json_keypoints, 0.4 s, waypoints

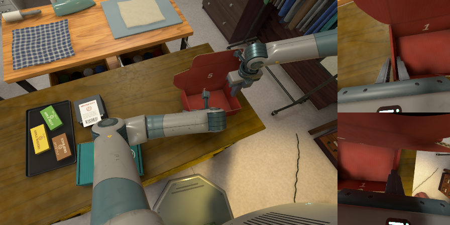R 562 -225 86, 1 -10 -99, 3 -99 10, 0. L 526 9 40, 53 9 -84, 7 -100 -7, 21. Base. Camera 215 211 781, 40 -14 -91, -21 -98 5
{"right": {"points": [560.5, -212.5, 205.5, 561.3, -214.7, 85.1, 561.8, -234.6, 87.1]}, "left": {"points": [462.7, -2.6, 141.0, 527.4, -11.4, 38.3, 524.5, 28.9, 41.0]}, "base": [0.0, 0.0, 0.000]}

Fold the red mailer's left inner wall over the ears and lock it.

{"right": {"points": [562.4, -203.2, 216.2, 562.0, -206.3, 95.8, 562.4, -226.2, 98.0]}, "left": {"points": [463.2, -2.7, 140.5, 527.2, -8.7, 37.6, 524.6, 27.4, 40.2]}, "base": [0.0, -0.2, 0.000]}
